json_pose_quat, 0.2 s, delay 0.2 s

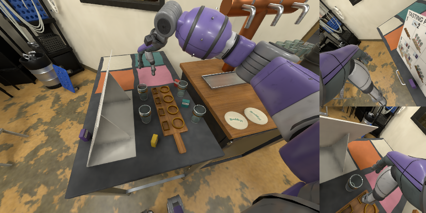R 603 -128 1056, 0 0 -100, 91 42 0, 73, tips 15 6 125, 23 95 127, 6 93 125, -10 40 65. L 450 300 1184, 0 0 -100, -100 0 0, 96, tips 15 12 123, 21 -106 124, 4 -106 125, -13 -107 122. Base. Head -20 50. Camera 152 -26 1327, 61 -22 -77, -34 -94 0
{"right": {"position": [0.603, -0.128, 1.056], "rotation": [0.002, -0.538, -0.843, 0.001], "gripper": 0.073, "thumb": [0.015, 0.006, 0.125], "index": [0.023, 0.095, 0.127], "middle": [0.006, 0.093, 0.125], "ring": [-0.010, 0.040, 0.065]}, "left": {"position": [0.450, 0.300, 1.184], "rotation": [0.001, -0.706, 0.708, -0.001], "gripper": 0.096, "thumb": [0.015, 0.012, 0.123], "index": [0.021, -0.106, 0.124], "middle": [0.004, -0.106, 0.125], "ring": [-0.013, -0.107, 0.122]}, "base": [0.000, 0.000, 0.000], "head": [-0.348, 0.871]}

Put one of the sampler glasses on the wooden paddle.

{"right": {"position": [0.624, -0.100, 0.994], "rotation": [0.002, -0.534, -0.845, 0.001], "gripper": 0.083, "thumb": [0.015, -0.002, 0.125], "index": [0.024, 0.099, 0.125], "middle": [0.007, 0.096, 0.125], "ring": [-0.009, 0.040, 0.066]}, "left": {"position": [0.450, 0.300, 1.183]}, "head": [-0.349, 0.869]}
